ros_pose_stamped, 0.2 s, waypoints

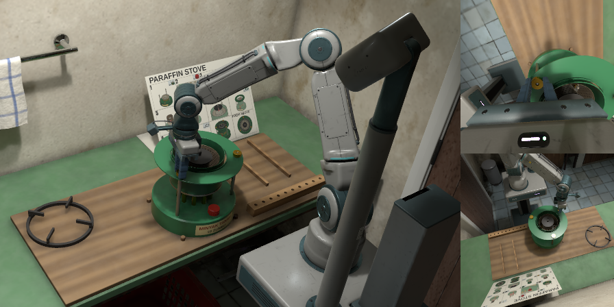R 449 226 242, 0 2 -100, 97 -23 0, 23. Base. Camera -630 977 1253, 62 -53 -58, -58 -81 12
pose: {position: {x: 0.4492, y: 0.2261, z: 0.2421}, orientation: {x: -0.783, y: -0.622, z: -0.005, w: 0.005}}
gripper: {position: 0.0232}
base: {forward: 0.0000, left: 0.0000, turn_left: 0.000}

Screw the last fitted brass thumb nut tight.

pose: {position: {x: 0.4490, y: 0.2222, z: 0.2430}, orientation: {x: -0.909, y: -0.416, z: -0.002, w: 0.003}}
gripper: {position: 0.0193}
base: {forward: -0.0001, left: 0.0000, turn_left: 0.000}
